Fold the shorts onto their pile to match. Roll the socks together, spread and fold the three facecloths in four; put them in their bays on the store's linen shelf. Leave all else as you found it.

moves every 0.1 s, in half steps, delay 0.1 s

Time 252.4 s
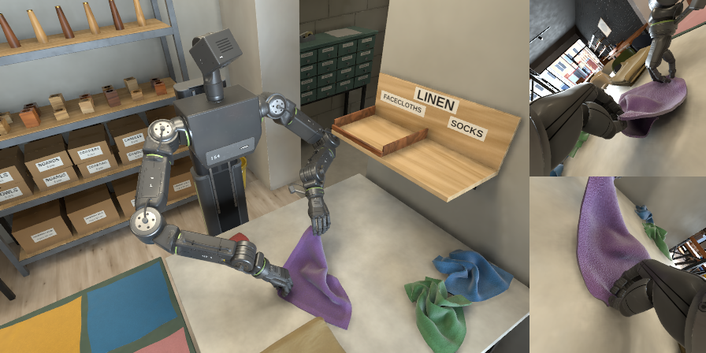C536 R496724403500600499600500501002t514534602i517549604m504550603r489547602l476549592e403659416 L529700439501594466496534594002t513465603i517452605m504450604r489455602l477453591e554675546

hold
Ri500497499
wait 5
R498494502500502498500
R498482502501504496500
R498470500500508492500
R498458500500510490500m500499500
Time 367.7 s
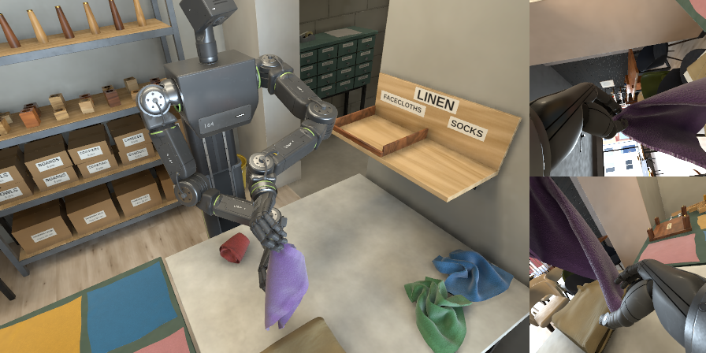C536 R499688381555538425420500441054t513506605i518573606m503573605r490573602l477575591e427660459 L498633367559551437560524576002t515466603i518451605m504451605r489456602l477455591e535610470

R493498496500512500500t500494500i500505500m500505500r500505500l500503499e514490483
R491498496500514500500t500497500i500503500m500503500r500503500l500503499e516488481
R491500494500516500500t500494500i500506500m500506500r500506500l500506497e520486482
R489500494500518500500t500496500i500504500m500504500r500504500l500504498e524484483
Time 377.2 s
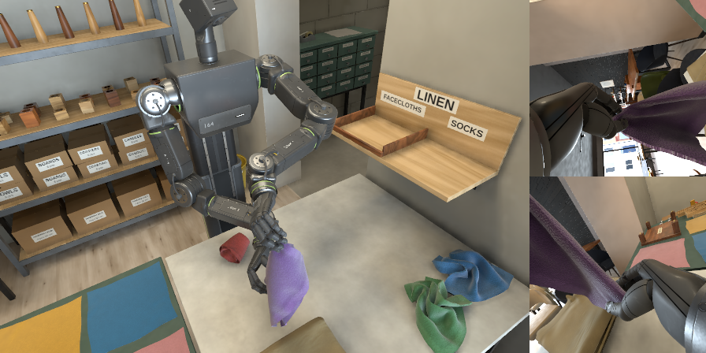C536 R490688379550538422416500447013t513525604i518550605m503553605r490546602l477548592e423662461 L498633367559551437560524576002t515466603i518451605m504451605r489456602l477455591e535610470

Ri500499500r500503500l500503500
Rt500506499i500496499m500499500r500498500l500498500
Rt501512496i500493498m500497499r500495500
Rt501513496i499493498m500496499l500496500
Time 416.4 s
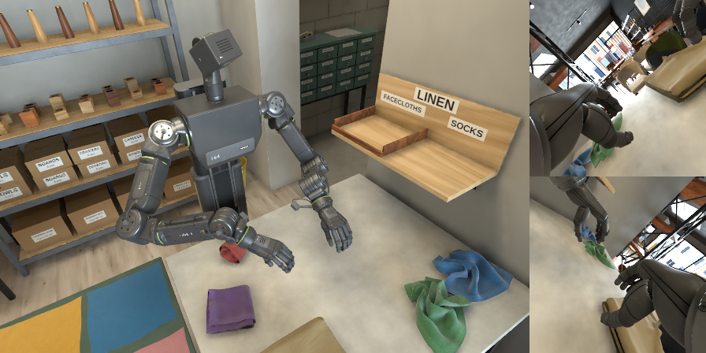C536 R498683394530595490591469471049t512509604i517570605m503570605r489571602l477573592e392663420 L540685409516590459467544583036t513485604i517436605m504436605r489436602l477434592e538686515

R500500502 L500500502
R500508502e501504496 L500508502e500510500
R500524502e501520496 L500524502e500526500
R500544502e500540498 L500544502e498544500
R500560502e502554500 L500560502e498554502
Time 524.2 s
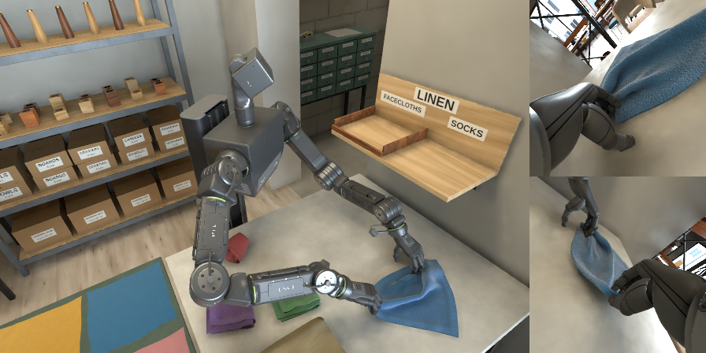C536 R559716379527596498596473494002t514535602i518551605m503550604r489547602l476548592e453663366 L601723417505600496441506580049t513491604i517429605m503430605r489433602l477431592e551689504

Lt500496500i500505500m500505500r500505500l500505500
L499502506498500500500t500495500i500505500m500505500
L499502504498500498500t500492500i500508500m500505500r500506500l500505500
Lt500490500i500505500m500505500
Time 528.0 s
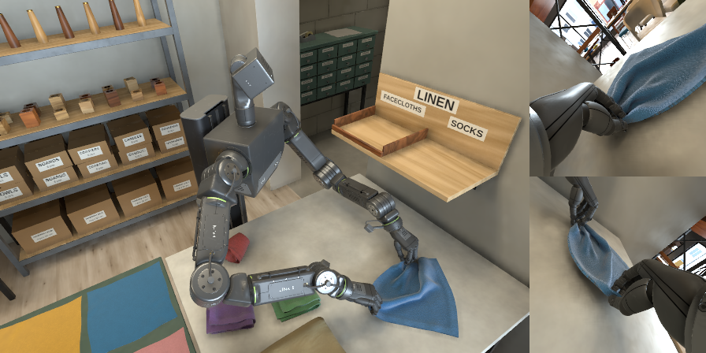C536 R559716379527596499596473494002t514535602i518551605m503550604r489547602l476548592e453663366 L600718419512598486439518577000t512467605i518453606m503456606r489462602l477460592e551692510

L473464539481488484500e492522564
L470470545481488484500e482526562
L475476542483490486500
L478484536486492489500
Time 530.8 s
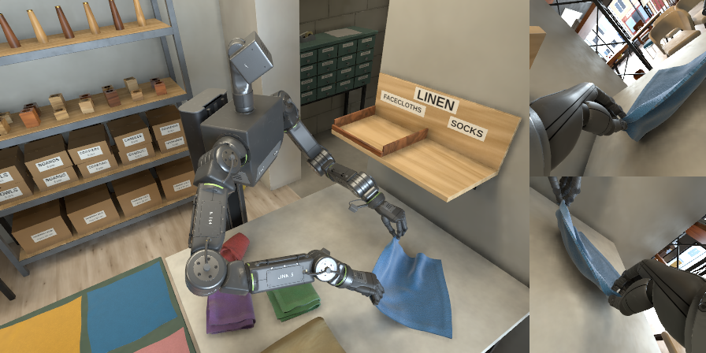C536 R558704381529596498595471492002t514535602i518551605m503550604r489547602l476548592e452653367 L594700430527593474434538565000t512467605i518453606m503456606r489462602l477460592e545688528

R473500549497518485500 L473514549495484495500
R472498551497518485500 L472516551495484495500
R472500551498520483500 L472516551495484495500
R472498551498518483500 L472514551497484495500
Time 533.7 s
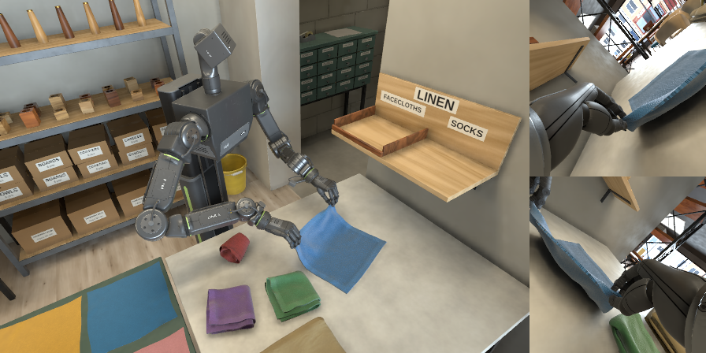C536 R511705433540590485584457467002t513536602i518551605m503551604r489547602l476548592e402665423 L550704478533590471432544559000t512467605i518453606m503456606r489462602l477460592e506695578

hold
hold
hold
hold
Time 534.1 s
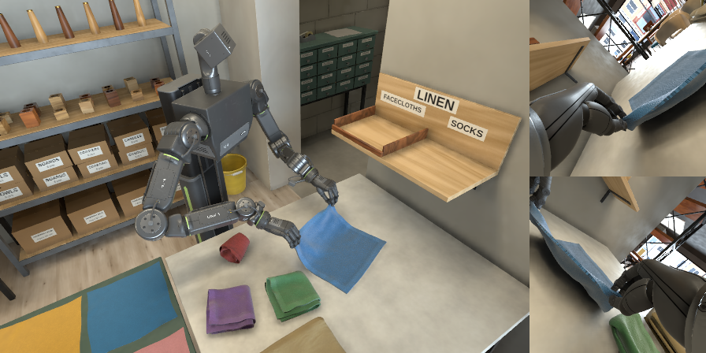C536 R510704433541590484584456468002t513536602i518551605m503551604r489547602l476548592e402665423 L550704479533590471433544559000t512467605i518453606m503456606r489462602l477460592e506695578

hold
R497498503 L497500503
R492504508500502500500 L494506507
R487512513500504500500 L489512512
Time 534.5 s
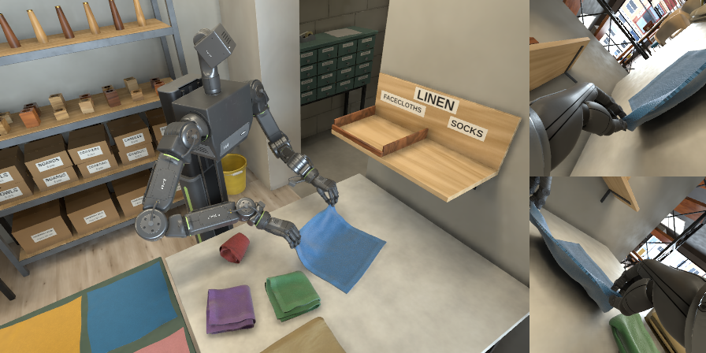C536 R510704433541590484584457467002t513536602i518551605m503551604r489547602l476548592e401665423 L550704479533590471432544559000t512467605i518453606m503456606r489462602l477460592e505695578

R479522520500508500500 L483520521
R474528527500510500500 L478526526
R471532530498512500500 L473532529
R468532532498512500500 L471534529
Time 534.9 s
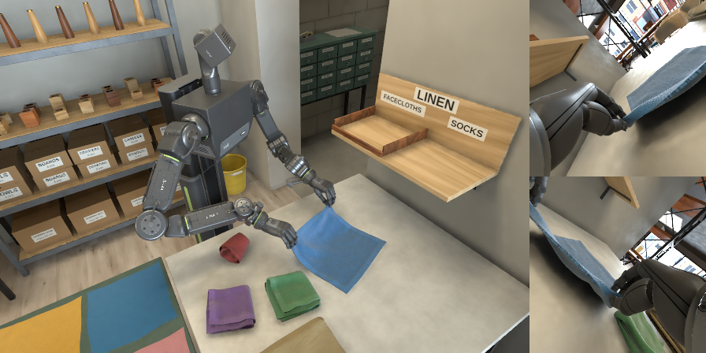C536 R506708437540590483582457463002t513536602i518551605m503551604r489547602l476548592e399669426 L547708482533590471433544559000t512467605i518453606m503456606r489462602l477460592e502696582

R468534532498512500500 L471536530500502500500
R469534530500512500500 L471534530
R469534530500512500500 L471534530
R469534530500510500500 L471534530
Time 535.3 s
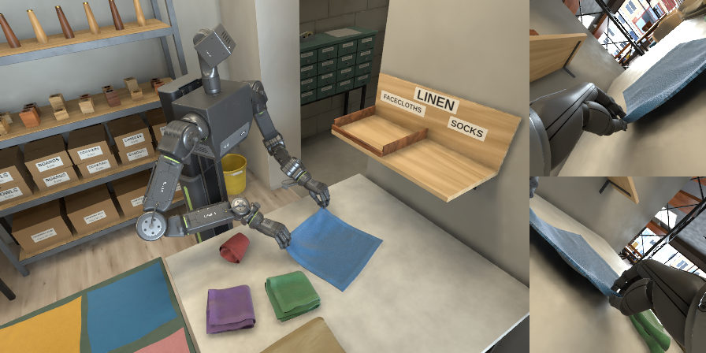C536 R501714441539590480580456458002t513536602i518551605m503551605r489547602l476548592e396673431 L542714487533590471433544560000t512467605i518453606m503456606r489462602l477460592e497696587

R469534530500510500500 L469536530
R469534530500508500500 L471534530
R474528525500508500500 L474528525
R479522520e493510515 L479522520
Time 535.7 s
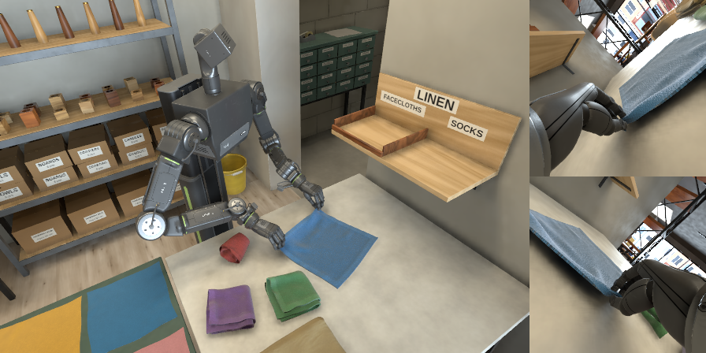C536 R497719445538590478578456455002t513536602i518551605m503551605r489547602l476548592e394676435 L538719491533590471433544560000t512467605i518453606m503456606r489462602l477460592e494697591

R487514512500504500500
hold
R497502503 L497502503
hold
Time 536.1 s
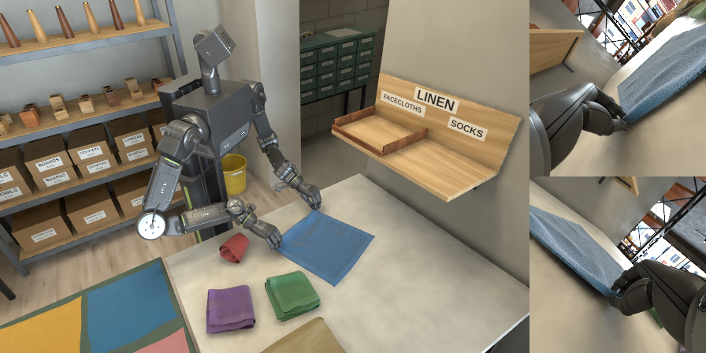C536 R495721447537590477577456453002t513536602i518551605m503551605r489547602l476548592e393677437 L536721493533590471433544560000t512467605i518453606m503456606r489462602l477460592e491697594

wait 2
R495496503t501503499i499495499l500501500 L495496503t502487495i499508497m500503498r500498500l500498500
R492494507t500498500i499498499m501500500r500503500l500503500 L492494507500500502500t502492497i500506498m500501499r500496500l500497500
R486492509t500487502i499507501m500507501r500511500l500510500 L487492512t501503499i500498499m500494500r500493499l499490500
R481492512t500490502i500503501m500503501r500507500l500506500 L484492515t501501499i500501499m500498500r500493500l501495500e497496514
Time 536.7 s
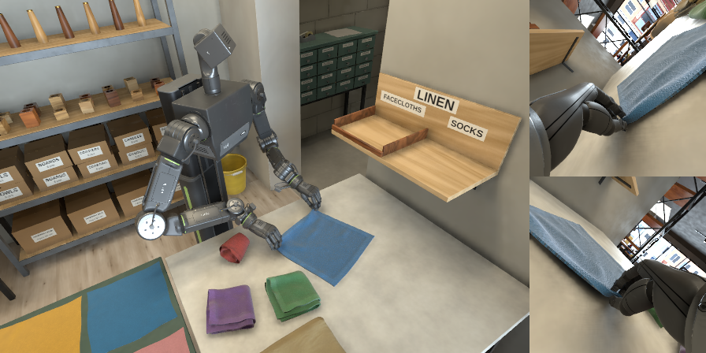C536 R495721447537590477577456453003t513535603i518550605m503551605r489547602l476549592e392677437 L536721493533590471433544560000t512467605i518453606m503456605r489460602l477459592e491697594

R477490513t500487501i500508500m500507500r500509500l501509500 L482490517t501507499i499495499m501493499r500490500l500489500e494494517
R476490515t500496501i500502500m500501500r500502500l501503500 L480492518t501504500i500497500m500498500r500494500l500495500e492494517
R481490514t500493500i500507500m500506500r500506500l500507500 L482490517t500508500i500492499m500493500r500491500l500494500e491496514
R485490511500500502500t500498500i500502500m500502500r500502500l500502500 L484490515t500503500i500497500m500497500r500496500l500496500e494498511
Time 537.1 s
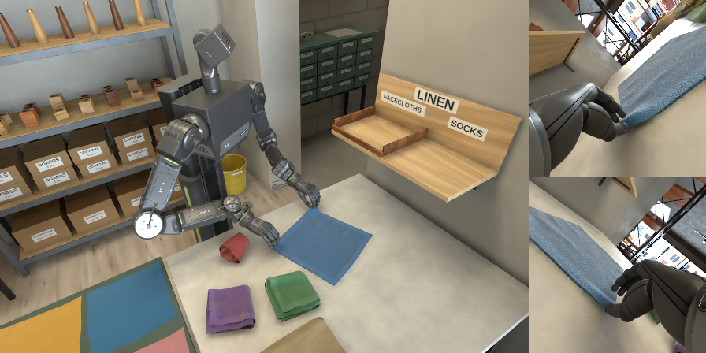C536 R491720449537590477577456453023t513522605i517557605m503557605r489557602l477559592e390675438 L533720495532590471433544560011t513472604i518449605m503449605r489450602l477448592e489696597

R490488508501502504500t500493500i500507500m500507500r500507500l500507500 L490488510503498503500t500507500i500493500m500492500r500492500l500492500e501498504
R495486505503504507500t500498500i500501500m500501500r500501500l500501500 L492486507505498505500t500503500i500498500m500497500r500497500l500495500e508498500
R497482503505504507500t500494500i500505500m500506500r501506500l500506500 L497484503507500508500t500507500i500493500m500493500r500493500l500492500e511498494
R500480502507506508500t500498500i500501500m500502500r501502500l500502500 L497480503507500508500t500503500i500498500m500498500r500498500l500497500e514500493
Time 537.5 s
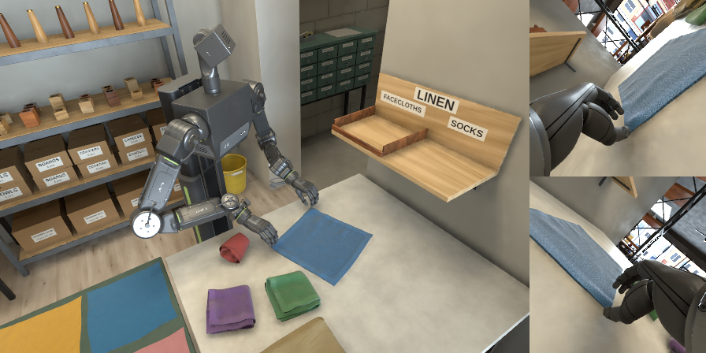C536 R490718450536591477577458452033t512517605i518563605m503562605r489563602l477564592e389675437 L531718497531591472432542560022t513478604i518443605m503443605r489443602l477441592e489695598

R500478502506506510500t500496500i500504500m500504500r500504500l500504500 L500476502507500508500t500507500i500493500m500493500r500493500l500493500
R500474502506506510500t500498500i500502500m500501500l500501500 L497474503508500508500t500503500i500498500m500497500r500497500l500498500
R500472502506506510500t500497500i500503500m500503500r500503500l500502500 L498470502508500508500t500507500i500493500m500493500r500493500l500494500
R500470500506504510500m500502500l500502500 L500470502508500508500t500502500i500498500m500498500r500498500l500498500
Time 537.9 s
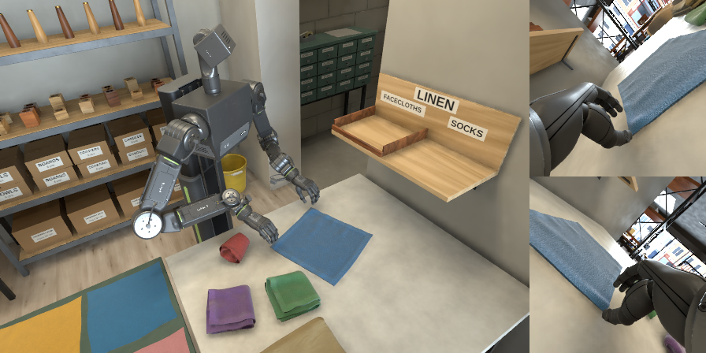C536 R489715451530593479577463448040t512513605i518566605m503566605r489566602l477568592e391675436 L531715497527593475430537561034t512484604i518438605m503437605r489437602l477435592e492695597

R500474500505504507500 L500474502507500508500t500504500i500496500m500496500r500496500l500496499
R498478502503502507500 L500480502
L498486502
Ll500499500
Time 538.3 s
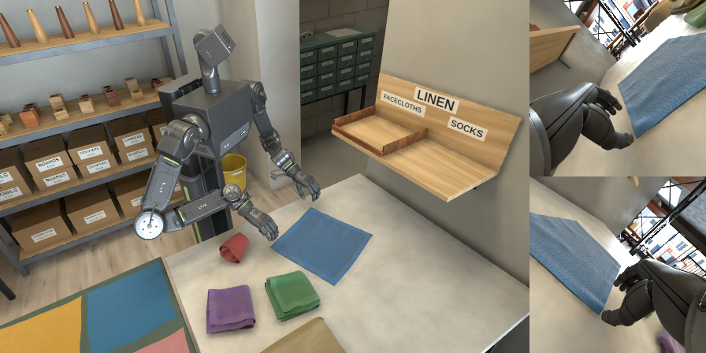C536 R489711451525595482578469445043t512511605i518567605m503568605r490568602l477570592e393675435 L531711497523595479429531563043t512488604i518433605m503433605r489432602l477431591e494696594

hold
hold
hold
R514498493503502503500 L508498490503500503500
R528498484505504505500 L520498476505500505500
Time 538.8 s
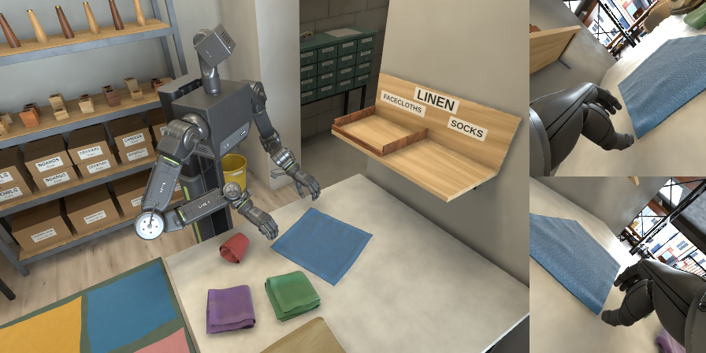C536 R489710451525595482578469445043t512511605i518567605m503568605r490568602l477570592e393675435 L531710497523595479429531563043t512489604i518433605m503432605r489432602l477430592e494696594

R547498473508506508500 L535500461508500510500
R557500463510506510500 L545500453510500512500
R562500460512506513500 L548500447512498513500
R564500459511506515500e573512485 L549498445512498513500
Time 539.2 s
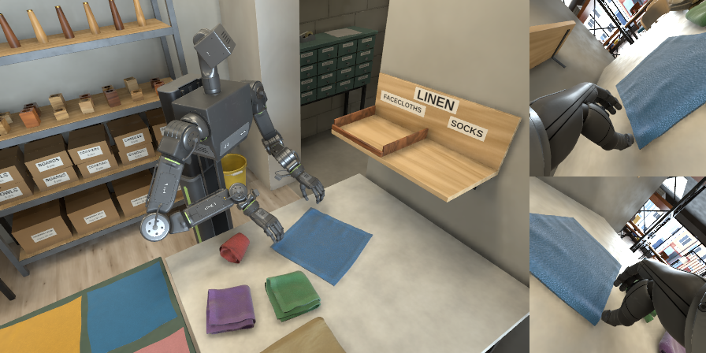C536 R496710446520597485577475442043t512511605i518567605m503568605r490568602l477570592e401678434 L536710491518597484427524564043t512489604i518433605m503432605r489432602l477430592e500696583

R562500458511506515500 L551500446512498513500
R560500458511506515500 L550500448511500515500
R559502456512506513500 L552502448511500515500e549478427
R559506454512506513500 L552506448511500515500e560470433
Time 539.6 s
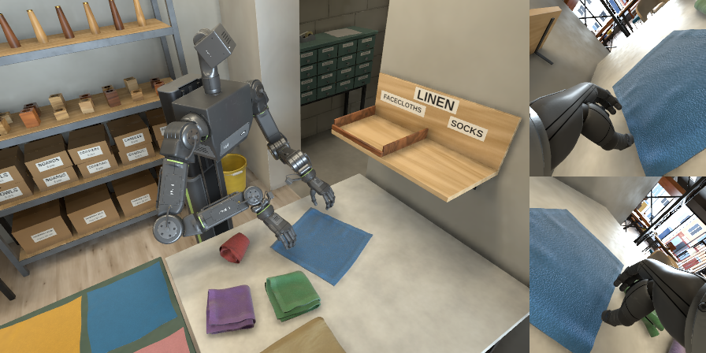C536 R506711439511599491577486438043t512511605i518567605m503568605r490568602l477570592e413680432 L544711483510599491425514565043t512489604i518433605m503432605r489432602l477430592e507694571

R560514450510504512500 L557514447510500512500e572458442
R560524450510504512500 L556524449510500512500e577450449
R550534458510504510500 L550534460508500510500e568452462
R535542469508502508500 L537542473508500510500e553462473
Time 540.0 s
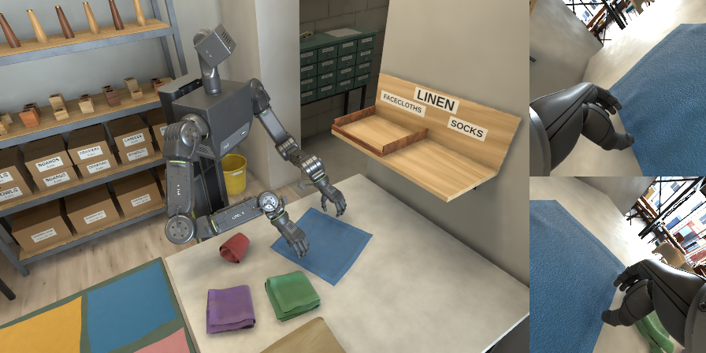C536 R515713432504600496576494436043t512511605i518567605m503568605r490568602l477570592e421680432 L551713475504600496425505565043t512489604i518433605m503432605r489432602l477430592e515689564

R518544483505502505500 L521544486e530478486
R505540495 L509538496e512492492
R500526500 L502526500e500498498
Le498500500
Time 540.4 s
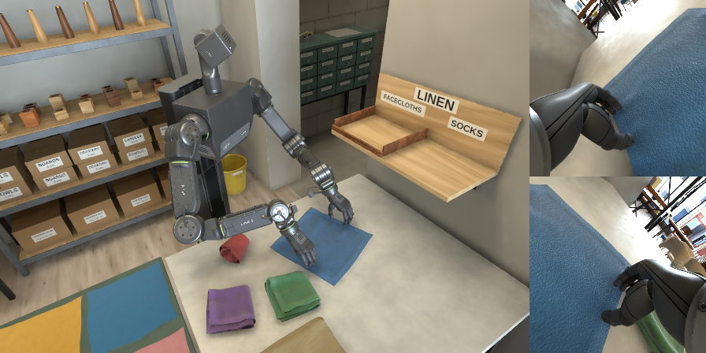C536 R519721428500600500575500434043t512511605i518567605m503568605r490568602l477570592e426681433 L556721471499600500424499566043t512489604i518433605m503432605r489432602l477430592e522685560

hold
hold
hold
hold
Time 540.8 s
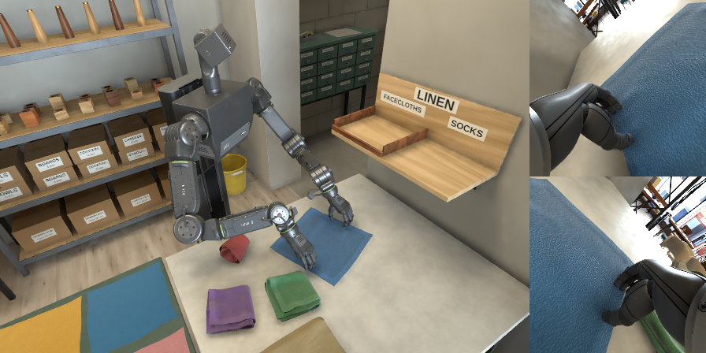C536 R519722428500600500575500434043t512511605i518567605m503568605r490568602l477570592e426681433 L556722471499600500424499566043t512489604i518433605m503432605r489432602l477430592e521685561

L500500502
R500502502 L500502502
R500504502 L500506502
R500506502 L498506502
R500508502 L498506502
R498508502 L498506502
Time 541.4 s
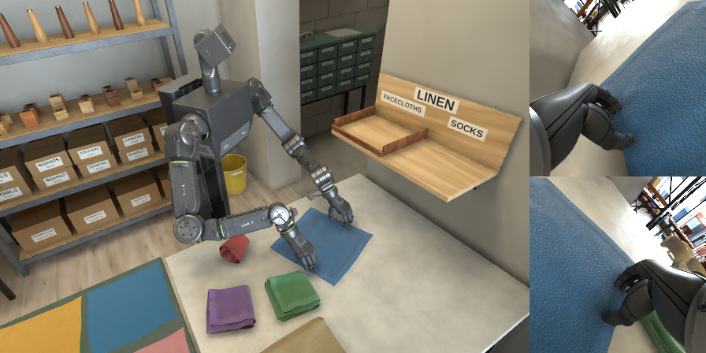C536 R519723428500600500575500434043t512511605i518567605m503567605r490568602l477570592e426681434 L556723471500600500424500566043t512489604i518433605m503432605r489432602l477430592e521685561

R498508502 L500508502
L500506500i500499500
hold
hold
